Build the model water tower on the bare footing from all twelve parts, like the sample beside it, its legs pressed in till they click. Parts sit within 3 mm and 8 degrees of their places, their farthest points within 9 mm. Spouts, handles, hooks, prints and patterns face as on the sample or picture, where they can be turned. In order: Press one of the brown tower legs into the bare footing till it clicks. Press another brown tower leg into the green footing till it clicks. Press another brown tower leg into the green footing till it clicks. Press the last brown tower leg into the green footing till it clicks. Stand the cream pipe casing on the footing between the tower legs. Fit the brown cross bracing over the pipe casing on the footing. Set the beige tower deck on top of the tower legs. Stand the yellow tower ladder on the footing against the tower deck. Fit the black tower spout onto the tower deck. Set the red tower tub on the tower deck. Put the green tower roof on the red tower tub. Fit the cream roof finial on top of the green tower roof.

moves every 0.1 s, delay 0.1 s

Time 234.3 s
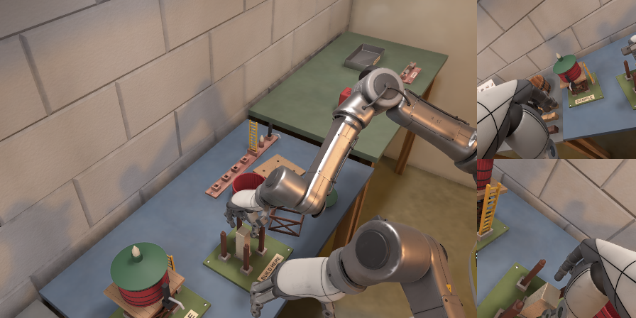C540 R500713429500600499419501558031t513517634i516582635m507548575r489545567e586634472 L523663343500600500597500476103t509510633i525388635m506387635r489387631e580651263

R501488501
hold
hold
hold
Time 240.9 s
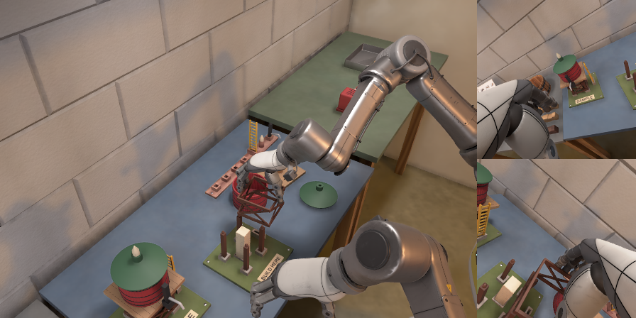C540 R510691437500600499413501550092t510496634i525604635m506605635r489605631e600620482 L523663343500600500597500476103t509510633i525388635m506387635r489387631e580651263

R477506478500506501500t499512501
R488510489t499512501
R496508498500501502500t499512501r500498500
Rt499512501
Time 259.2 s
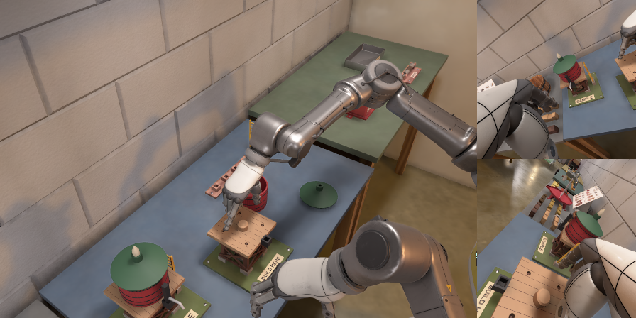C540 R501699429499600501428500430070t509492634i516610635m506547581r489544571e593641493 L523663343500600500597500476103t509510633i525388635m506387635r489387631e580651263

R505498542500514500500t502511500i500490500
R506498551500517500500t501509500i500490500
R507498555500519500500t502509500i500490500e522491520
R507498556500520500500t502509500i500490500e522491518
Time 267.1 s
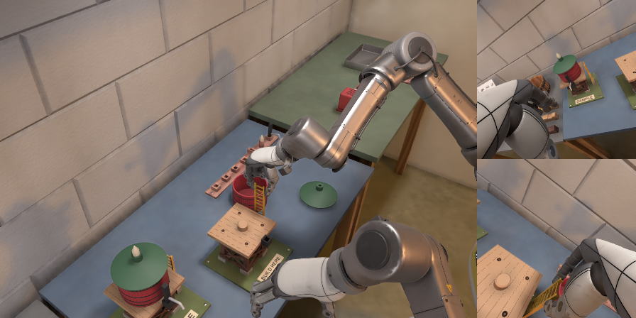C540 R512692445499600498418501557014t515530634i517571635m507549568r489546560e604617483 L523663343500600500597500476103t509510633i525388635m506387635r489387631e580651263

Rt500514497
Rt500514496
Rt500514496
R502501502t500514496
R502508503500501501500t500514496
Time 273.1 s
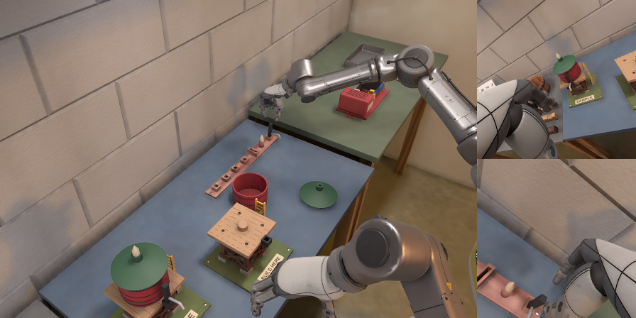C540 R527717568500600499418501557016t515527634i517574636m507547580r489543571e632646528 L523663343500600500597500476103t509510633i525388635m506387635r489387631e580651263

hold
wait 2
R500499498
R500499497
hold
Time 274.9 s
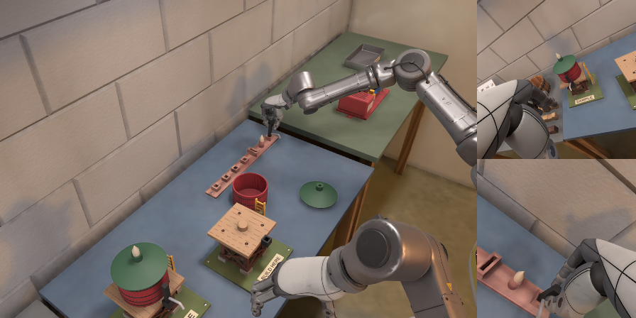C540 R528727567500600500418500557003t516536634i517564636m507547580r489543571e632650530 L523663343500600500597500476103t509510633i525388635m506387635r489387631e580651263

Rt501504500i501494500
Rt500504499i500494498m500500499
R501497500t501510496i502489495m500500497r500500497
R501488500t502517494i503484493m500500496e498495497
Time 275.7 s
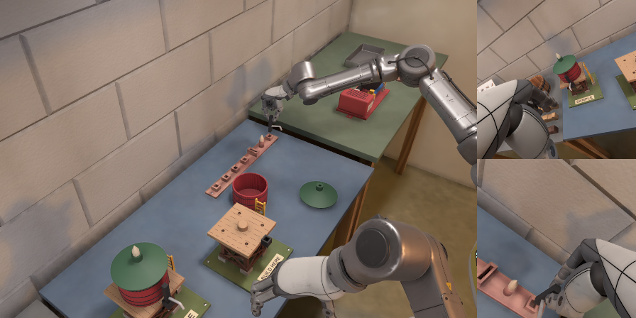C540 R528715566500600500418500557000t517539634i518561635m507547575r489543567e633646529 L523663343500600500597500476103t509510633i525388635m506387635r489387631e580651263

R497471458t501515495m500500497r500501497
R496481448500500499500t501515495m500500497r500501497
R496486446t501515495m500500497r500501497
R496487445499500499500t501515495m500500497r500501497e494486491
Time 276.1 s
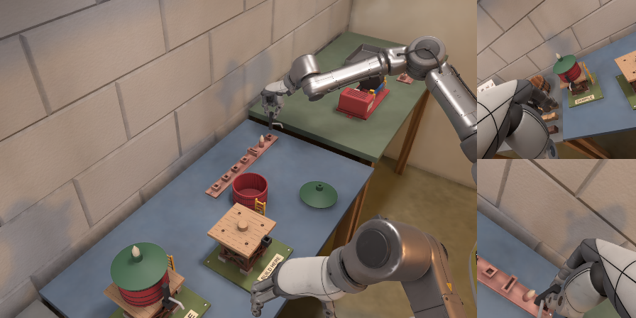C540 R527704549500600500418500558000t517539634i518561635m507547572r489544563e636639527 L523663343500600500597500476103t509510633i525388635m506387635r489387631e580651263

R496487445t501515495m500500497e491485489
R496487445499500499500t501515495m500501498r500501499e489486488
R496487445t501515495m500501498r500502499e487487487
R496487445499500499500t501515495e486487485
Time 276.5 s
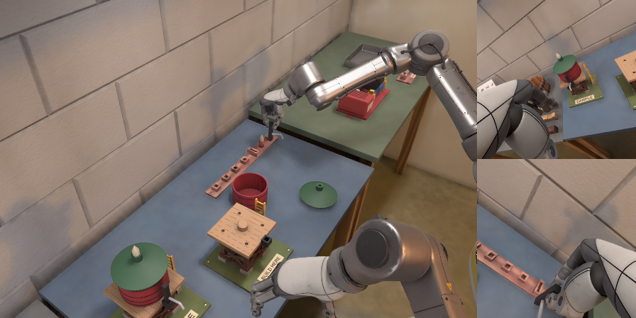C540 R525699527501600499418501558000t517539634i518561635m507548569r489545561e634633523 L523663343500600500597500476103t509510633i525388635m506387635r489387631e580651263

R496486445t501515495e484487484
R496487445t501515495e483486482
R497487446499500499500t501515495
R497487446t501515495
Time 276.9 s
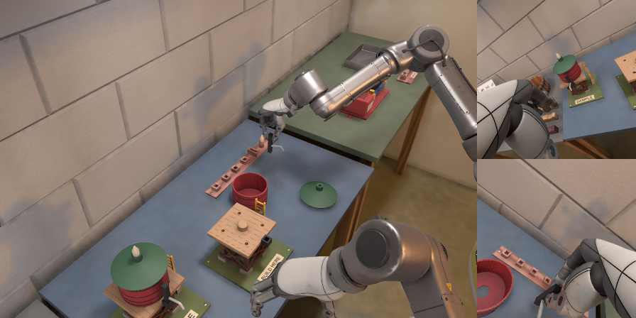C540 R523694504501600499418502558000t517539634i518561635m507548568r489547560e629627517 L523663343500600500597500476103t509510633i525388635m506387635r489387631e580651263

R496487446t501515495
R496486446499500499500t501515495e479485473
R496487446t501515495e479484470
R496487446t501515495e479486470
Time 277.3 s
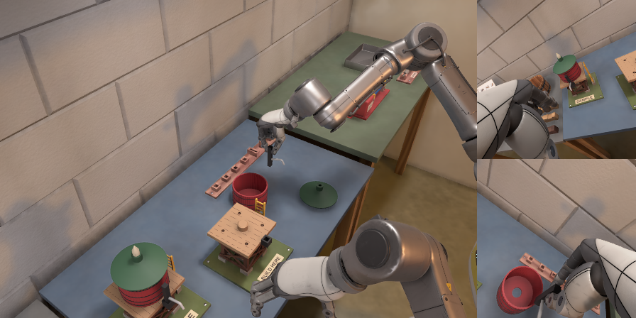C540 R521689481503600498419503558000t517539634i518561635m507548568r489547560e622621508 L523663343500600500597500476103t509510633i525388635m506387635r489387631e580651263

R497488446500500499500t501515495e478489469
R496489446499500499500t501515495e478490468
R496492446t501515495e478492466
R496495445t502515495e478493465
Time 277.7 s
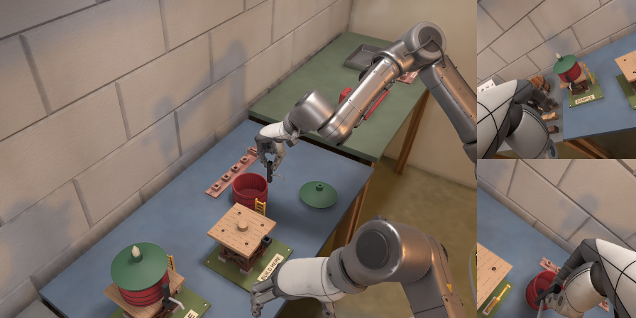C540 R519684458504600497419505558000t517539634i518561635m507548568r489547560e614615495 L523663343500600500597500476103t509510633i525388635m506387635r489387631e580651263

R497497445499500499500t502515495e478495463
R497499445t502515495e478497462
R497502446t502515495e478500461
R496509449t502515495e478504463
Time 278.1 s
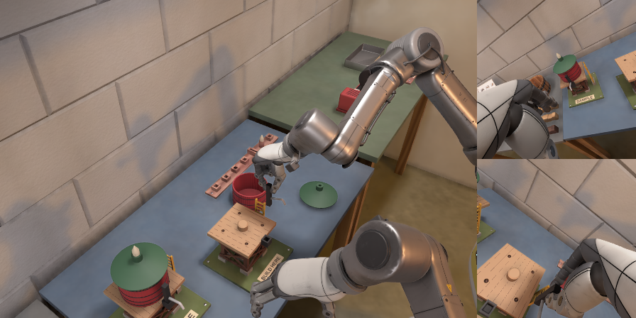C540 R517684435505600497419506558000t517539634i518561635m507548568r489547560e606612480 L523663343500600500597500476103t509510633i525388635m506387635r489387631e580651263

R497516454t502515495e479508466
R499520469t502515495e483510477
R500520485499500500500t502515495e488510488
R501512497t502515495
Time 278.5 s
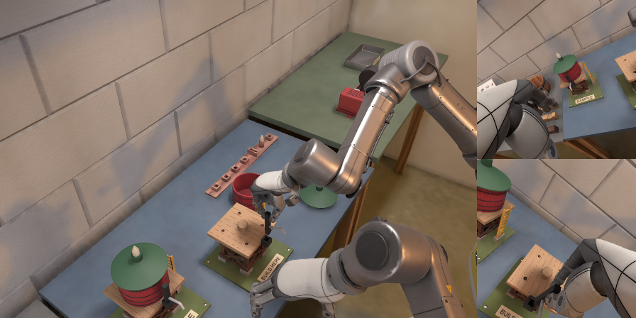C540 R516691418505600497419506558000t517539634i518561635m507548568r489547560e598614466 L523663343500600500597500476103t509510633i525388635m506387635r489387631e580651263

hold
R502499501
hold
hold
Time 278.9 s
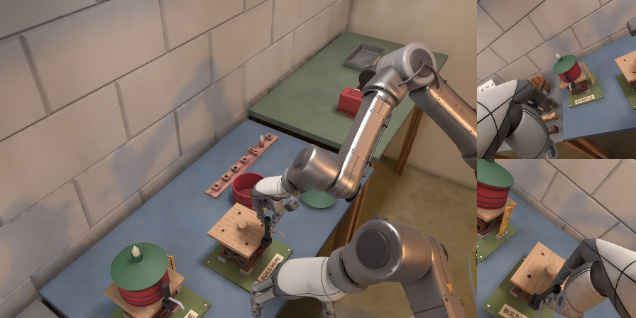C540 R516693418505600496419506558000t517539634i518561635m507548568r489547560e597616465 L523663343500600500597500476103t509510633i525388635m506387635r489387631e580651263

hold
R501499502
R501499503
hold
hold
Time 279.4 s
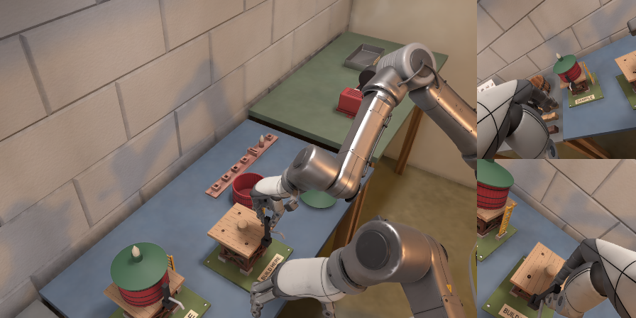C540 R516693418505600496419506558000t517539634i518561635m507548568r489547560e597616466 L523663343500600500597500476103t509510633i525388635m506387635r489387631e580651263

hold
R502500500501500501500
R502500500503502503500
R502502500503502504500
R502504500502501502500
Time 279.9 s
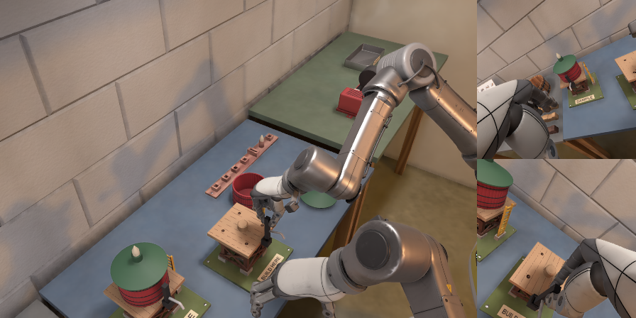C540 R516693418504600498419504559000t517539634i518561635m507548568r489547560e597615465 L523663343500600500597500476103t509510633i525388635m506387635r489387631e580651263

R502506501
R501506501
R501505501
R501505501
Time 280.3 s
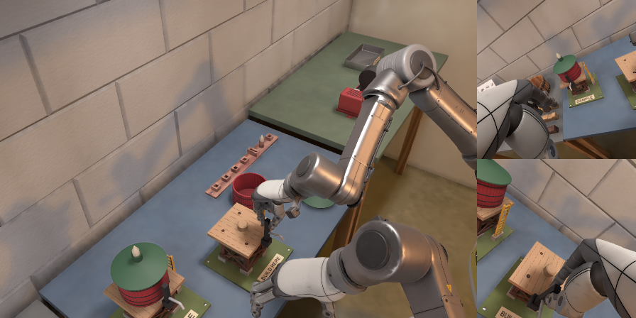C540 R516696418502600500420502560000t517539634i518561635m507548568r489547560e597616464 L523663343500600500597500476103t509510633i525388635m506387635r489387631e580651263

R501505501
R502505500
R502503500
R501501501
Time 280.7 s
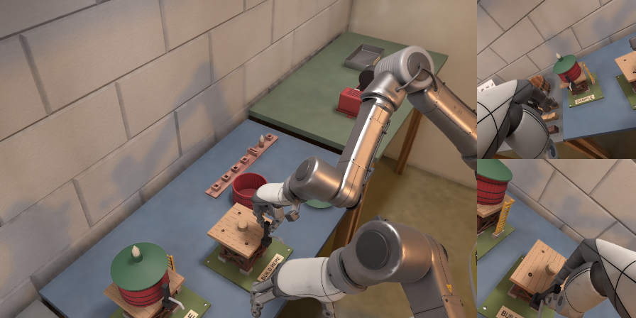C540 R516698418502600500420502560000t517539634i518561635m507548568r489547560e596617464 L523663343500600500597500476103t509510633i525388635m506387635r489387631e580651263

hold
hold
hold
Rt501508498i501492497
R501499501500501500500t500499500i500499500
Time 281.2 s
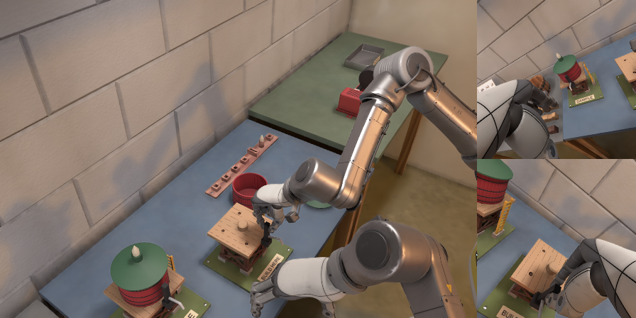C540 R516699418502600500420502560000t517539634i518561635m507548568r489547560e596617464 L523663343500600500597500476103t509510633i525388635m506387635r489387631e580651263

Ri500501500
hold
R502499500t500500499i500501500
Rt500499500i500501500
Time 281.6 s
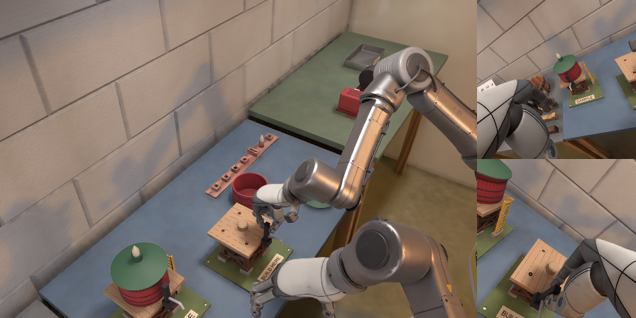C540 R516699418502600500420502561002t516537634i518562636m507548568r489547560e596617464 L523663343500600500597500476103t509510633i525388635m506387635r489387631e580651263

R502498501t499495500i499505500m500500501
R501495501t499491500i499510499m500500502r500498505
R501488501m500499508
R501480500m500499505r500499506
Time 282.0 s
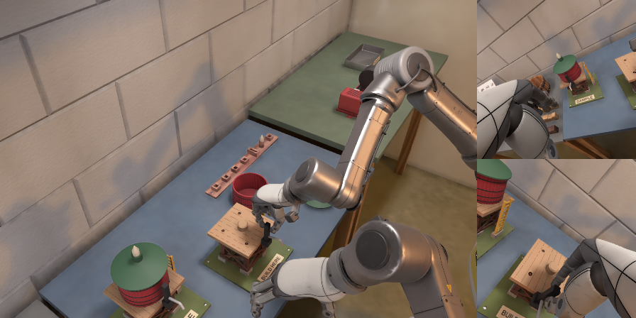C540 R516698418502600500420502561009t516532634i517567636m507548568r489546561e596617464 L523663343500600500597500476103t509510633i525388635m506387635r489387631e580651263

R502475500m500497505r500499506
R502475501t500500501m500498504r500499505e506491497
R501484501r500499504
Rr500499502
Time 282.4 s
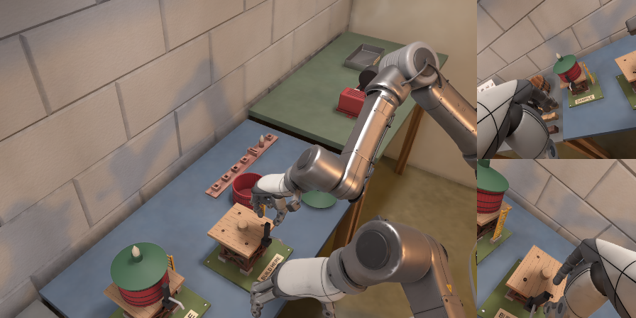C540 R516689418502600500420502561015t515527634i517573635m507545576r489544569e598614464 L523663343500600500597500476103t509510633i525388635m506387635r489387631e580651263

Rm499501502
hold
hold
Rm500501502
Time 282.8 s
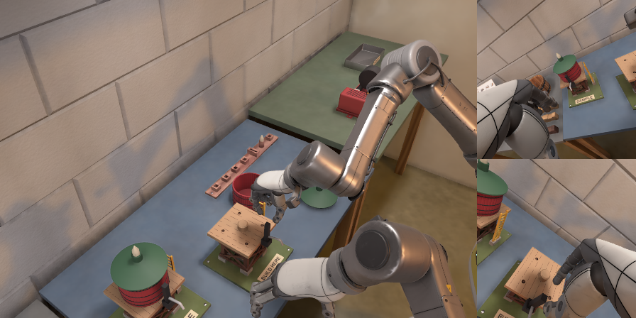C540 R516688418502600500420502561015t515528635i517573635m507546578r489543571e599613463 L523663343500600500597500476103t509510633i525388635m506387635r489387631e580651263

hold
Ri499500500
Rt499493501i499510501m500502504r500500501
Rt496473501i500533497m499512521r499502514
Rt493451493i504553487m497545540r497525542
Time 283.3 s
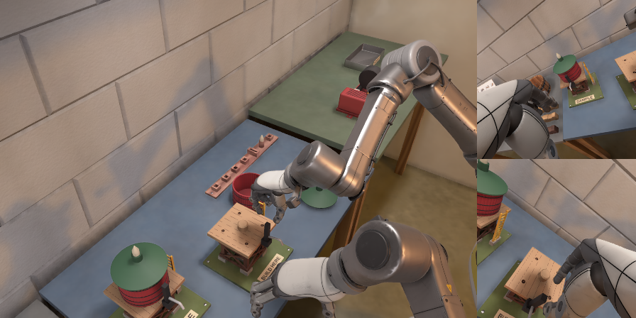C540 R516688418502600500420502561023t514524635i516579636m507547582r489543572e599613463 L523663343500600500597500476103t509510633i525388635m506387635r489387631e580651263

Rt493447484i504551481m500583531r498571546
Rt495459480i504535481m501582510r497594521
Rt498478485i505516489r501573496
Ri504508493m501519492r503534488
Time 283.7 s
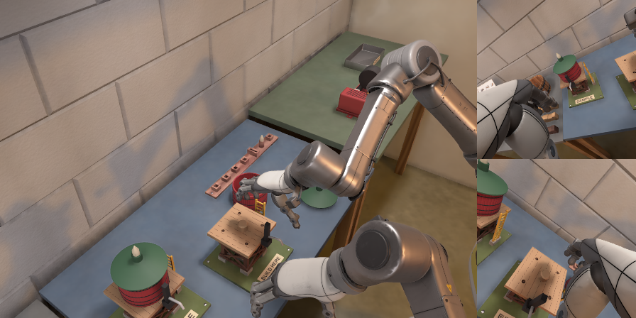C540 R516688418502600500420502561103t507477626i521637616m506632618r486622619e599613463 L523663343500600500597500476103t509510633i525388635m506387635r489387631e580651263

Rm500506496r503511493
Ri501502498
Rt500499499
R501500504500499501500t500501500i500498502m500498502r500498503
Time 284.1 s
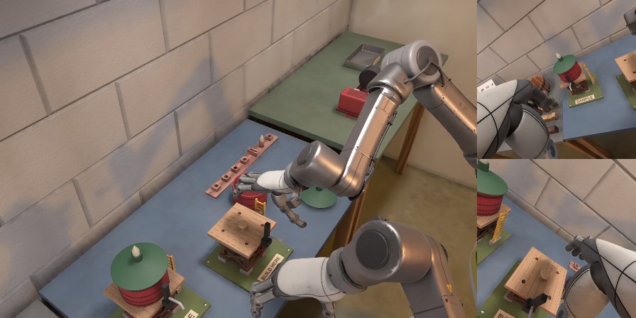C540 R516688418502600500420502561103t506461615i525642612m506642612r489643608e599613463 L523663343500600500597500476103t509510633i525388635m506387635r489387631e580651263

R500505514500498501500t500505503i500494506m500494506r500494507
R498511527500496500500t501508506i500491508m500491509r500490509
R495517541500493500500t501510509i500489510m500489510r500489509
R494521551500491500500t501512509i500489510m500489510r500489509e505515540
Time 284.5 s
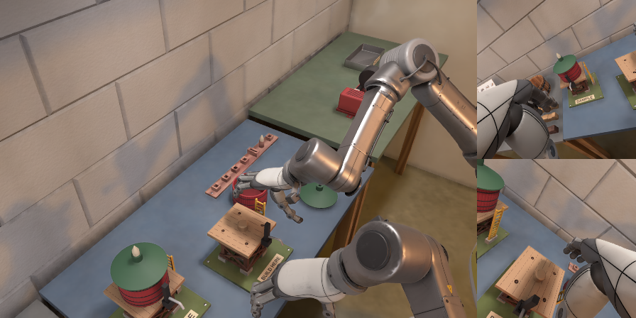C540 R515691425502600500418501557103t506467619i525635618m506636619r489635616e599614468 L523663343500600500597500476103t509510633i525388635m506387635r489387631e580651263

R494523554499491501500t500507506i500499501m500499501r500496504e507516542
R495523553499492501500t500497498i500499500m500499500r500498501
R494523553500491501500t500497499i500497502m500497502r500498501
R494523553500491501500t500501500
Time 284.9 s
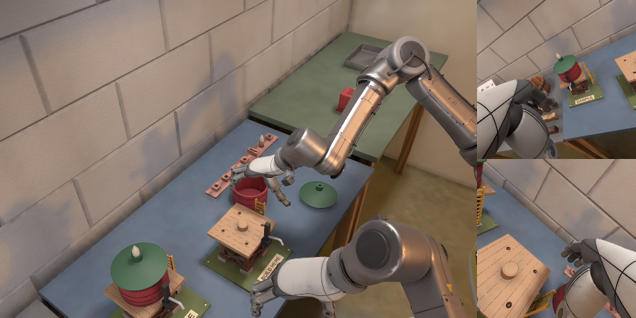C540 R512701447501600500411501546103t507472625i525630623m506630624r489628622e602620486 L523663343500600500597500476103t509510633i525388635m506387635r489387631e580650263

R494524554500491501500i500496503m500496503e509522534
R494524553500492501500t501504500e509521530
R494524551500492501500t500502501i500497502m500498501e508523527
R494523547500492501500t500499500i501500500m501500500e507523524
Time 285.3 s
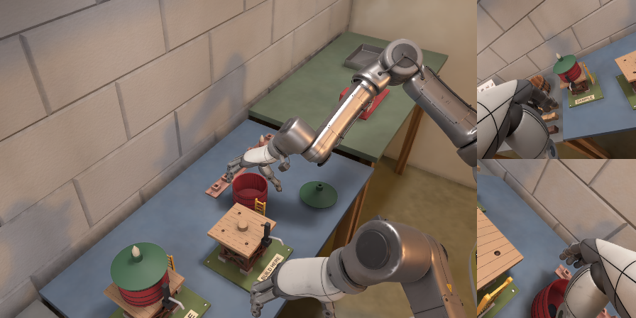C540 R508711469500600500406500534103t507477626i525625627m506625627r489626623e606629501 L523663343500600500597500476103t509510633i525388635m506387635r489387631e580651263

R496519539500494501500t500501500e504518517
R498512526500496501500t500501500i500501500
R500506512
Rm499500500
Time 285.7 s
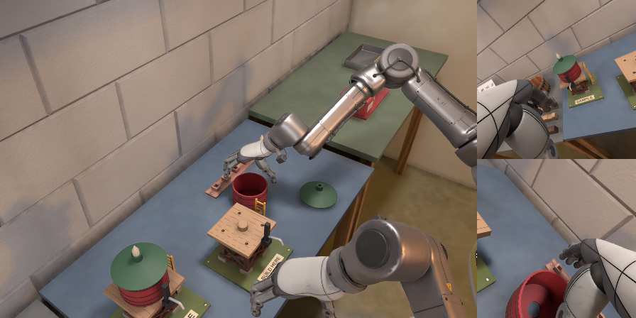C540 R506719483500600500403500526103t507478627i525625627m507625628r489626623e609636509 L523663343500600500597500476103t509510633i525388635m506387635r489387631e580651263

R501499500500500500500
hold
hold
hold
hold
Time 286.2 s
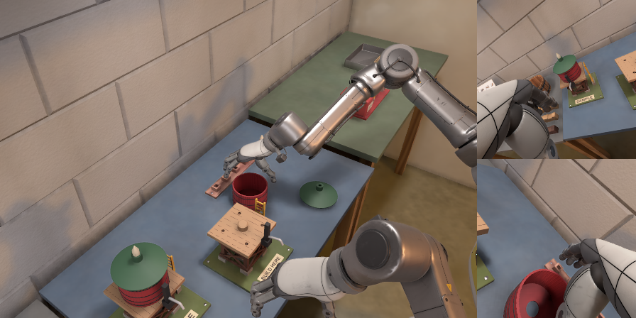C540 R506719484500600500403500526103t507477627i525625628m506625628r489626623e610637509 L523663343500600500597500476103t509510633i525388635m506387635r489387631e580651263

R501499499
R501499498
hold
R501499500
hold
Ri500497502
R501506501t501504501i500495503m500496503r500496503
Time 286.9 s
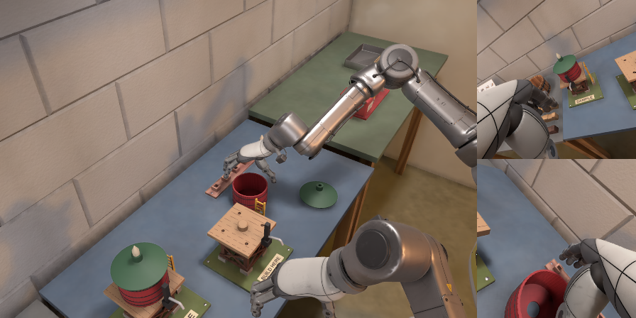C540 R506719483500600500403500526103t507477627i525625628m506625628r489626623e609636509 L523663343500600500597500476103t509510633i525388635m506387635r489387631e580651263

R500515501499500500500t501505502m500495504
R500521501t500502501m500498501r499495503
R501521501t500504501i500495502m500499500r499494504
R502515500t500501500i500497501m500497501r500498501
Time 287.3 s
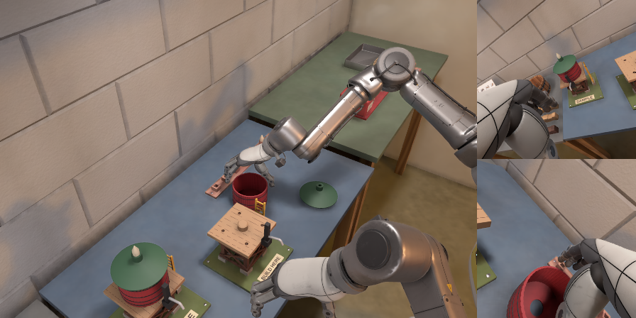C540 R506724483500600500403500526103t508481628i525620630m506621631r489622626e608640510 L523663343500600500597500476103t509510633i525388635m506387635r489387631e580651263

R501507500t500504502i500494503m500493504r500497502
Rt501505504i500493504m500491505r500495503
Rt501509505i500490503m500489503r500491503
Rt501511504i500493502m500490502r500489502
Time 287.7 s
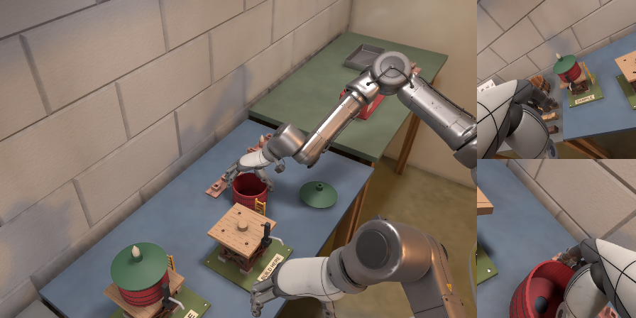C540 R506729483500600499403500526103t508484630i525615634m506616633r489618629e607643510 L523663343500600500597500476103t509510633i525388635m506387635r489387631e580651263

Rt500506501i500499501m500501500r500495501
Rt500513502i500498501m501500500
Rt500518503i499492502m500497500
Rt499515503i499490503r500497501
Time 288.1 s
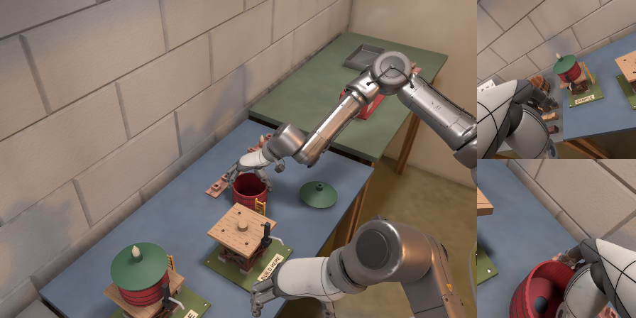C540 R506728483500600499403500526103t508487631i525614634m506614634r489610631e607642510 L523663343500600500597500476103t509510633i525388635m506387635r489387631e580651263

Rt499512502i499488503m500493501
Rt499512502
Rt499513502i499489503
Rt499513502
R501491499t498513502
R501480497t498512502e502487494
